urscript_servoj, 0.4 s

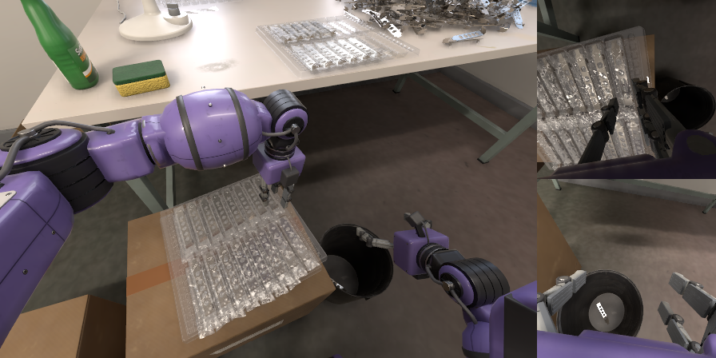R joints 4 16 28 132 -152 49 2, 449 -407 419, 72 -12 -68, -17 -99 -1, 128. L joints 118 30 -75 90 -104 93 96, 588 -124 504, -2 8 -100, 19 -98 -9, 32. Torso joints 88. Camera 285 -22 983, 59 -18 -78, -29 -96 0
servoj([0.0690, 0.2846, 0.4957, 2.2981, -2.6466, 0.8558, 0.0371]) # right
rq_move(0) # right
servoj([2.0663, 0.5296, -1.3154, 1.5688, -1.8232, 1.6264, 1.6816]) # left
rq_move(191) # left
set_torso([0.088])

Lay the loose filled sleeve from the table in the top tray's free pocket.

servoj([2.0385, 0.6491, -1.2773, 1.8031, -1.9352, 1.5325, 1.7788]) # left
rq_move(163) # left
